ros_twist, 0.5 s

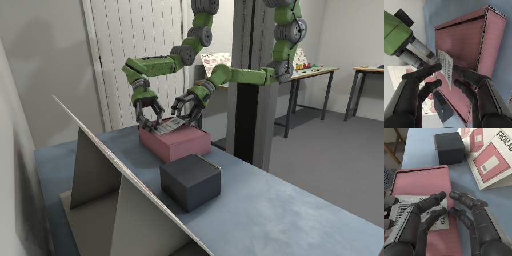R 640 27 903, 21 68 -71, 95 -30 0, 4, tips 18 -10 147, 18 10 146, -18 11 147, -18 -10 146. L 530 46 908, 80 -18 -57, -55 13 -82, 18, tips 16 15 147, 18 -19 146, -18 -19 146, -18 20 148. Base. Camera 1073 624 1169, -68 -64 -36, -68 73 -2

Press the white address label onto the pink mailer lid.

right_twist: {linear: {x: -0.001, y: 0.001, z: -0.012}, angular: {x: 0.00, y: 0.00, z: 0.00}}
right_gripper: {position: 0.004}
right_thumb: {thumb_x: 0.000, thumb_y: 0.000, thumb_z: 0.000}
right_index: {index_x: 0.000, index_y: 0.000, index_z: 0.000}
right_middle: {middle_x: 0.000, middle_y: -0.002, middle_z: 0.000}
right_ring: {ring_x: 0.000, ring_y: 0.000, ring_z: 0.000}
left_twist: {linear: {x: 0.000, y: 0.000, z: 0.000}, angular: {x: 0.00, y: 0.00, z: 0.00}}
left_gripper: {position: 0.025}
left_thumb: {thumb_x: 0.009, thumb_y: 0.013, thumb_z: -0.003}
left_index: {index_x: 0.000, index_y: 0.000, index_z: 0.000}
left_middle: {middle_x: 0.000, middle_y: 0.000, middle_z: 0.000}
left_ring: {ring_x: 0.000, ring_y: 0.000, ring_z: 0.000}
cmd_vel: {linear: {x: 0.000, y: 0.000}, angular: {z: 0.000}}
